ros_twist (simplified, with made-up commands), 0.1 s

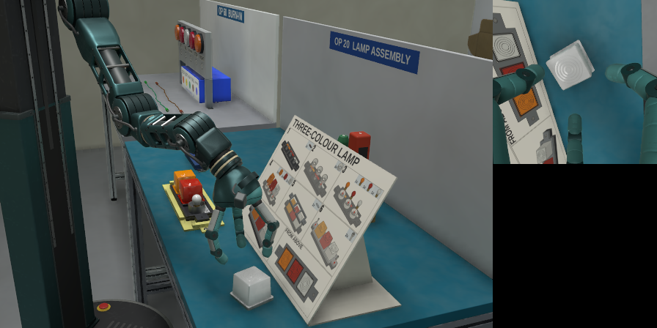R 609 -356 102, 16 -13 -98, -98 12 -18, 78, tips 0 -47 152, 41 24 152, -41 24 152. Base. Camera 858 -1212 608, -26 90 -35, 96 28 1

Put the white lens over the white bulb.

twist: {linear: {x: 0.003, y: -0.001, z: -0.002}, angular: {x: 0.00, y: 0.00, z: 0.00}}
gripper: {position: 0.078}
thumb: {thumb_x: 0.000, thumb_y: 0.000, thumb_z: 0.000}
index: {index_x: 0.000, index_y: 0.000, index_z: 0.000}
middle: {middle_x: 0.000, middle_y: 0.000, middle_z: 0.000}
cmd_vel: {linear: {x: 0.080, y: 0.000}, angular: {z: 0.00}}
